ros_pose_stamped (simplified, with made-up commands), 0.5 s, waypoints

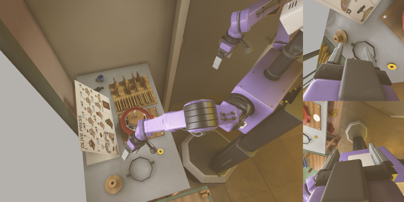R 260 40 432, 0 0 -100, 0 -100 0, 94. L 318 611 132, 5 49 -87, -5 -87 -50, 63. Base. Camera 69 732 1085, 35 -38 -86, -71 -70 2
right_pose: {position: {x: 0.2595, y: 0.0395, z: 0.4319}, orientation: {x: -1.000, y: 0.000, z: 0.000, w: 0.000}}
right_gripper: {position: 0.0940}
left_pose: {position: {x: 0.3178, y: 0.6111, z: 0.1322}, orientation: {x: -0.966, y: 0.032, z: -0.018, w: 0.256}}
left_gripper: {position: 0.0627}
base: {forward: 0.0000, left: 0.0000, turn_left: 0.000}

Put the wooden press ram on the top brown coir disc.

right_pose: {position: {x: 0.2594, y: 0.0403, z: 0.4319}, orientation: {x: -1.000, y: 0.000, z: 0.000, w: 0.000}}
left_pose: {position: {x: 0.2884, y: 0.7636, z: 0.0838}, orientation: {x: -1.000, y: -0.001, z: -0.002, w: 0.000}}
